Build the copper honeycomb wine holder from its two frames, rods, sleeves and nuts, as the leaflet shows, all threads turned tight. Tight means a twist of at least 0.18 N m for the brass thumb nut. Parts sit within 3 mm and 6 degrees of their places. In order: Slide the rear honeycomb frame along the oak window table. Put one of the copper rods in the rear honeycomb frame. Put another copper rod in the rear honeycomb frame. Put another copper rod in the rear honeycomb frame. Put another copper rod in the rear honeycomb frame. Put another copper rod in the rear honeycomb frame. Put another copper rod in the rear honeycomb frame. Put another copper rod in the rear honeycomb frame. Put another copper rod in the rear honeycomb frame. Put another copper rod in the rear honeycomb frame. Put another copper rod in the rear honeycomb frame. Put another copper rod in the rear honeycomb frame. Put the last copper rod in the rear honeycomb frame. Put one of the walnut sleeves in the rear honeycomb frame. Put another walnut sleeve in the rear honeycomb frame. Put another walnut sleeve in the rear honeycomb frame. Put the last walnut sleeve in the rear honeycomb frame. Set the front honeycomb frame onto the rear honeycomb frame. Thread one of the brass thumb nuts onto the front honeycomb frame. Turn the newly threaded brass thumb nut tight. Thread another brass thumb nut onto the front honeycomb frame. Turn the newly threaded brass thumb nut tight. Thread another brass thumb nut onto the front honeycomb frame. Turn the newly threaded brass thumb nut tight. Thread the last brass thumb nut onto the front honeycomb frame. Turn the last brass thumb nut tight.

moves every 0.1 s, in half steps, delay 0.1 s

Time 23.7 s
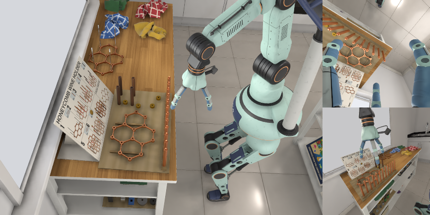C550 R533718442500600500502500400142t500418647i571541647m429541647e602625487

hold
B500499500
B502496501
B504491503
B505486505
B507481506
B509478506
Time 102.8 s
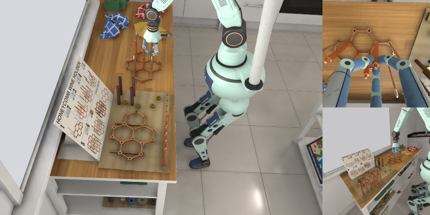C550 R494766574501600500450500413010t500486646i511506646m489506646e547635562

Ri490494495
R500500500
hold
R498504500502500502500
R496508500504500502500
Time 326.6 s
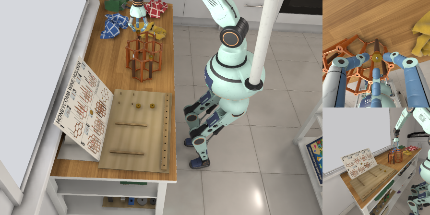C550 R472757618500600500579500561035t500475647i522513647m478513646e535647581

R499526506
R499524506
R500516502
R500508500
hold
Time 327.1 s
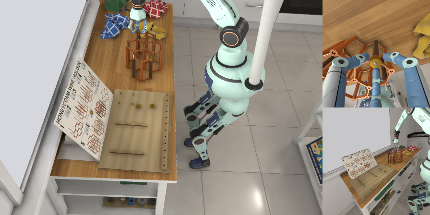C550 R472762619500600500579500561035t500475647i522513647m478513646e533649582

hold
R500500500500496502500t500501500i499499500
R500500500500490502500m501499500
R500500500500480500500
R500500500500466500500
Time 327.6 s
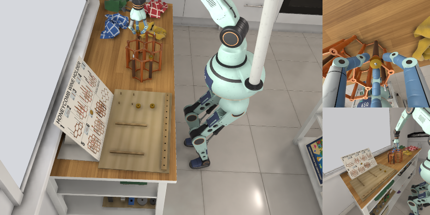C550 R472762619499600500574500567033t500476647i521512647m479513646e534649582

R500500500500440500500
R500498500500416500500t500499500i501500500
R500500500502406500500
R500500500502404500500
R500500500500406500500
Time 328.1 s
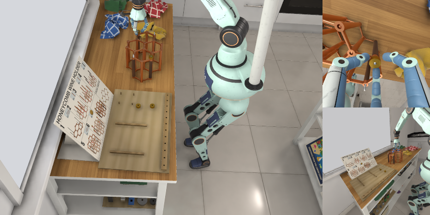C550 R472762619499600500509500600033t500475647i521512647m479512646e534649582

R500500500500404500500
R500500500500404500500
R500500500500404500500
R500500500502404500500
R500500500502406500500
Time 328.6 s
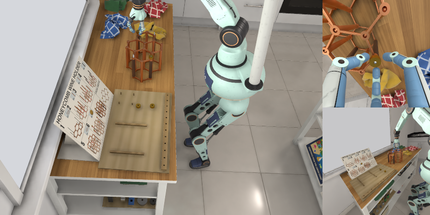C550 R472762619499600500427499569033t500475647i522512647m479512646e534649582

R500500500500404500500
R500500500500412498500
R500500500500446500500
R500500500500480500500
R500500500
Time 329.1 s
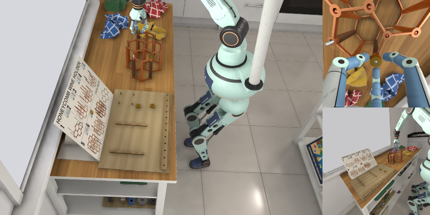C550 R472762619499600500401499515033t500475647i522512647m479512646e534649582

hold
Rt500505500i495498500m503498501
R500502496500504500500
R501504492500508500500t500505500i495498500m504498500
R501504494500512500500t500501499i498499499m502499499
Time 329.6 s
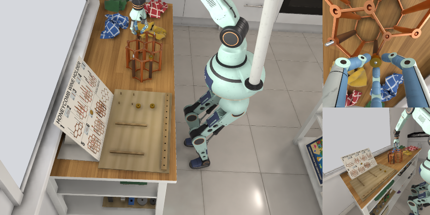C550 R472762618500600500402500517026t500479647i517510647m482511647e534649582

R500502498500516500500t500504498i496497497m505497497
R500500500500524500500t500506497i492495496m509495496
R500500500500532500500t500503499i497498499m505497498
R500500500500542500500t500503499i497499499m505496498
R500500500500548500500t500504498i496499498m505494497
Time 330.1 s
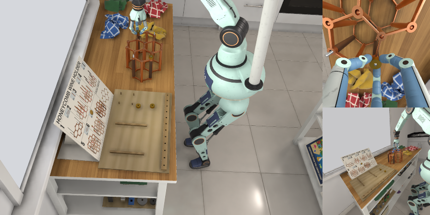C550 R472762618500600500410500543021t500481646i515507645m484512646e534649582

R500500500500550500500t500505498i493499497m506493496
R500500500500550500500m506492496
R502500500500550500500m505491496
R502498500500548500500t500506498i492498497m505489496
R502498498500538500500t500507497i491498496m505487495
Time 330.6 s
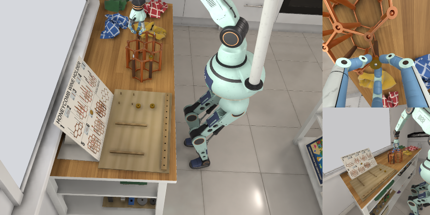C550 R472763618500600500438499579020t500481646i514507645m486514645e534649582

R502500498500524500500t500508497i491498496m506485495
R502500498500518500500m505485495
R502498498500516500500i493500497m505484495
R500500500500498500500m505483495
hold
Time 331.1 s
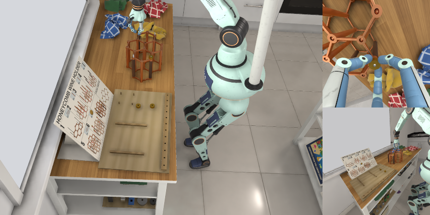C550 R472763618500600501450499587018t500482646i511506644m485513646e533649582

Rt500508496i495501498
R502500498
hold
Rt500510495i494499497m508481492
R502500498500504500500t500516493i487494493m514477487
R502500498500508500500t500517491i485493491m516476485
R502500498500512500500t500518491m516475485
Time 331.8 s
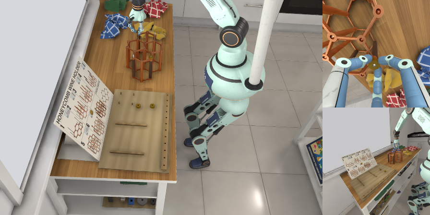C550 R472763618499600501450499587017t500482646i510506643m485513646e533649582

R502500498500516500500i486495492
R502500498500526500500i487496493m515475486
R500500498500532500500t500518490m514474485
R500500498500528500500
R500498496498520500500t500519490i488498494m513472485
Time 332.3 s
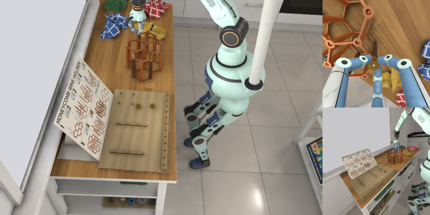C550 R472763618500600501469499595016t500482645i510505643m486513645e533649582

R502498496498514500500
R500500500502496500500i488499494m513471485
R500500500502490500500
Rt500517491i488500495
hold
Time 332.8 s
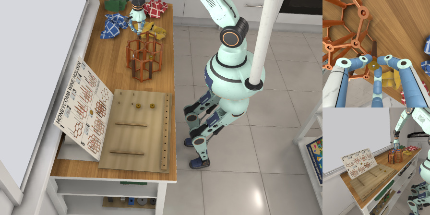C550 R472763618500600501471499596016t500482645i509505643m486513645e533649582

hold
R500500498500508500500t500519490
R500500498500514500500
R500500498500516500500
R500500498500518500500
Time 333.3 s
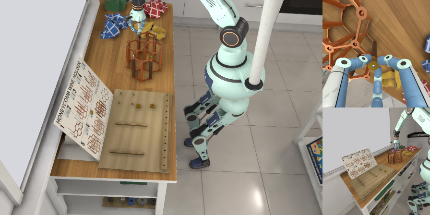C550 R472763618500600501476499597016t500481645i509505643m486513645e533649582

hold
R500500498500506500500
Ri489501495
hold
Rt500514493i493499497m513479489
R500498498t500505498i497500499m504494497
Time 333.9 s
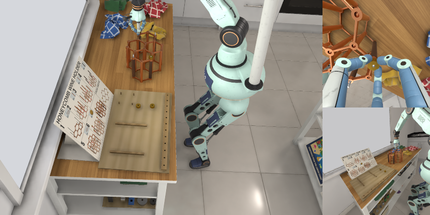C550 R472763618500600501482499598017t500481646i510505643m486514645e533650582

Rt500499500i501501500m499500500
Rt500497500i502502500m497501500
Rt500495500i504503500m495501500
Rt500492500i511507501m493500500
R500494498t500495501i510506503m492500501
R500478498i508505503m494498501
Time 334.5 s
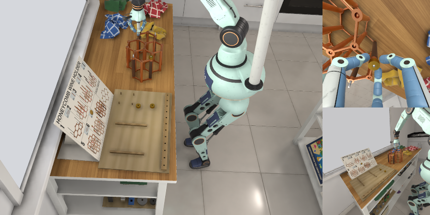C550 R472762618500600501483499599034t500474646i519510645m479516646e533649582

R501462492500498500500i504503502m497498501
R502462464500486500500
R504472432500470500500
R505484408500454500500m501499500
R507492396498444500500i501500500
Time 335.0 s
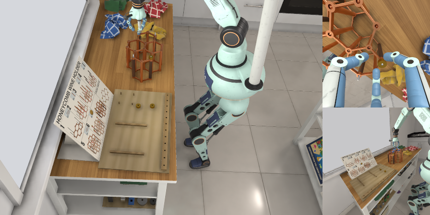C550 R472754605499600501463498593038t500473647i522513646m476514647e539643574

R507500390498442500500
R507502392498442500500
R507504390500440500500
R508506388500440500500
R507506390498442500500
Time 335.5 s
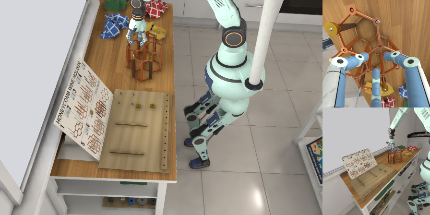C550 R474755575499600501419498559038t500473647i523513646m477513647e542638562

R507506392498440498500
R507504392498440498500
R507504390498442500500
R507506390498442500500
R507506390498440500500
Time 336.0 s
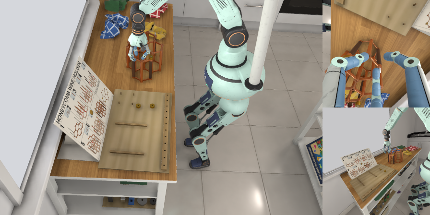C550 R476756545499600501400499507038t500473647i523513646m477513647e543638551

R507508392498440500500
R507514394498442500500
R507528396498442500500
R506542400500442500500
R505562414500442500500
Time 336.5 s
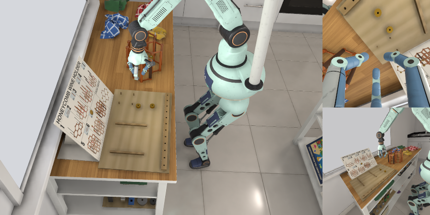C550 R477762516500600500412500452038t500473647i523513646m477513647e539643539

R503576428498442500500
R502586448498440500500
R502588466498442500500
R502582482500444500500
R501566492500450500500
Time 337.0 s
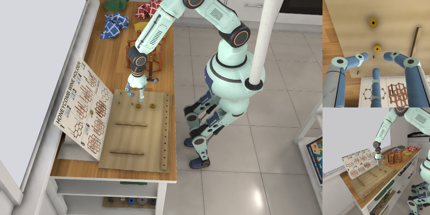C550 R478785503501600501451501413038t500473647i523513646m477513647e529656529

R500546498498470500500
R500530502
R502516502
R502506500500500502500
hold
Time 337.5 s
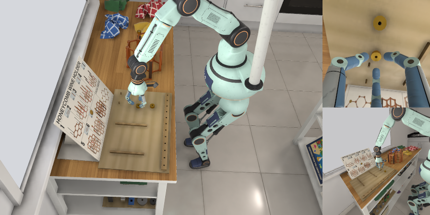C550 R478792503500600500463500407038t500473647i523513646m477513647e525661528

hold
R500518500t500505500i496498500m504497500
R502534500
R502530500t500505500i496498500m505497500
R502514500t500505500i496498500m505498500
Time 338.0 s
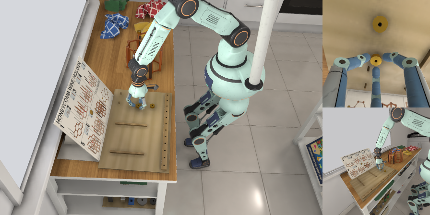C550 R478797503500600500463500407029t500478647i520511647m480511647e524664527

Rt500504500i496498500m504498500
R500502500t500501500i499500500m501499500
Rt500503498i496497498m505497497
Rt500505498i494497497m507496496
Rt500504499i496497498m505497498
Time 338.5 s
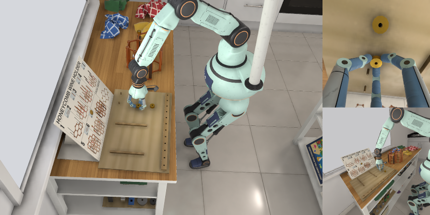C550 R478798503500600500463500407022t500481646i517509646m484509646e523664526

R500496502t500504498i495497498m505497498
R500480504500498500500t500505497i494497497m506496497
R499464510500494500500t500506497i493496497m507495496
R494454532500478500500
R489448553500462500500t500505498
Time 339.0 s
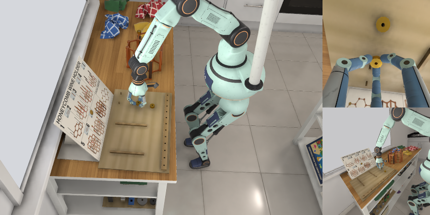C550 R478791506500600500470500404021t500482646i516509646m485509646e526660529

R488442569500456500500t500506498
R487438577502454498500t500507497i492495496m508494496
R486438583502454498500t500508497i491495496m509494496
R484438585500454500500i490494495m510493495
R484440583500454500500
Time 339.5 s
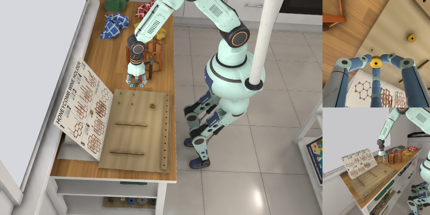C550 R474775527500600499513499401020t500482646i516509646m485509646e532648543

R484440583502454500500t500508496
R484442583502454500500
R486442585502452500500
R486446581502454500500
R485450577502454500500
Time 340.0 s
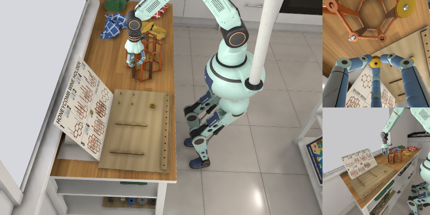C550 R470759550500600500554500416020t500482646i516509645m485509646e538641553

R486462569502454498500
R489478555500456498500
R494500534500468500500
R498514514502482500500
R500512504502490500500t500507497i493495496m507494496
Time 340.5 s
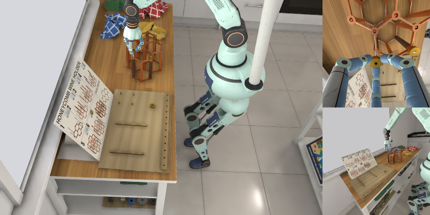C550 R468755562500600500578500438020t500482646i516509645m485509646e538641558

Rt500505498i495496497m505495497
hold
Rt500506498
R500500498
R502504498502502502500
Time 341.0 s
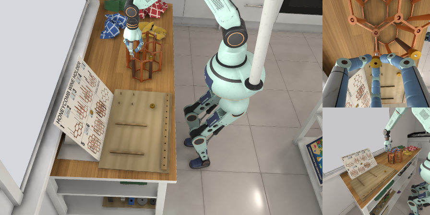C550 R468756562500600500579500439021t500481646i516509645m484508646e538641558

R502508496
R502508498500500502500
hold
R500502500
hold
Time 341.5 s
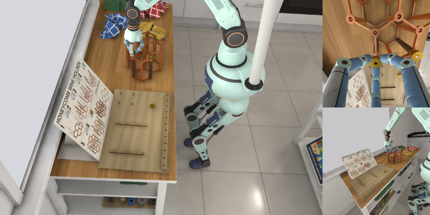C550 R469757562499600501579501439021t500481646i516509645m484508646e538641558

R500500500
hold
hold
hold
R502500502
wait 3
R500500498t500507497i496496498
R500502498
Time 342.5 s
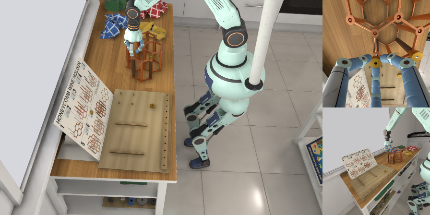C550 R469757562499600501579502439021t500481646i516509645m484508646e538641558

R500504498
R500506500
R500506500
R500508500
R500510500
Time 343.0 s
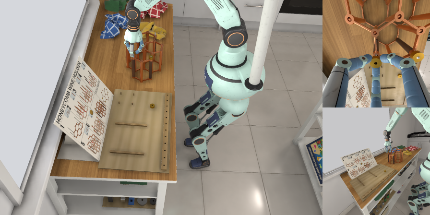C550 R469759562499600501579502439021t500481646i516508645m484508646e538642558

R500510500
R500510500
R500510500
R500508500
hold
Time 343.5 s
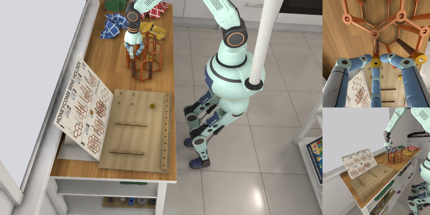C550 R469761562499600501579501439021t500481646i516508645m484508646e536643558

Ri494496498
Rt500508496i493495497m506494497
Rt500509496i492494496m507493496
R500502498500508500500t500510496m508493496
R500502500500522498500
R500502500499550496500
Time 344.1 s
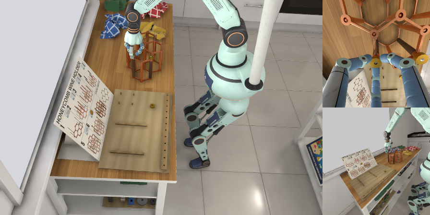C550 R469761562499600501574501433020t500481646i516508645m485508646e536643558

R500502500498582498500
R500502500500602500500
R502502500500608500500
R502502500500610500500
R502502500500610500500
